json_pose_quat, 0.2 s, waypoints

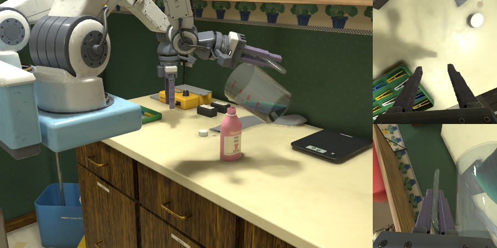R 827 -199 1205, 81 -52 -27, -2 43 -90, 10. L 839 260 994, 0 0 -100, -43 -90 0, 53. Camera -27 -849 1399, 61 72 -33, 76 -65 -1
{"right": {"position": [0.827, -0.199, 1.205], "rotation": [0.378, -0.251, 0.757, -0.471], "gripper": 0.010}, "left": {"position": [0.839, 0.260, 0.994], "rotation": [0.000, 0.975, -0.223, -0.001], "gripper": 0.053}}

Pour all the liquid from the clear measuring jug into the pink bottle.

{"right": {"position": [0.826, -0.197, 1.207], "rotation": [0.376, -0.254, 0.752, -0.478], "gripper": 0.000}, "left": {"rotation": [0.000, 0.975, -0.222, -0.001]}}
